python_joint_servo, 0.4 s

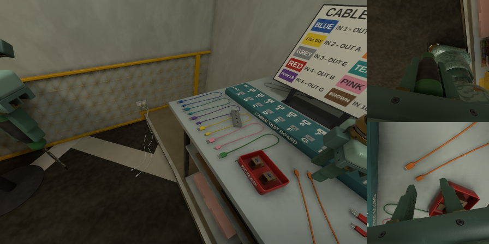R joints 69 75 -38 132 -131 128 129, 401 -322 76, 5 8 -100, -85 53 0, 40. L joints 161 71 -117 125 164 -127 97, 382 321 190, 0 0 -100, -2 -100 0, 29. Torso joints 203. Base. Camera 211 4 392, 74 4 -68, 5 -100 0
right.servo_j([1.200, 1.316, -0.671, 2.298, -2.289, 2.241, 2.252])
right.gripper.move(0.040)
left.servo_j([2.804, 1.241, -2.050, 2.190, 2.855, -2.215, 1.691])
left.gripper.move(0.029)
torso.move(0.203)
base.move(0.000, 0.000, 0.000)

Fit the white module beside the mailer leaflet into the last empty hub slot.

right.servo_j([1.397, 1.439, -0.881, 2.306, -2.465, 2.562, 1.794])
right.gripper.move(0.043)
left.servo_j([2.804, 1.241, -2.049, 2.190, 2.856, -2.215, 1.692])
left.gripper.move(0.019)
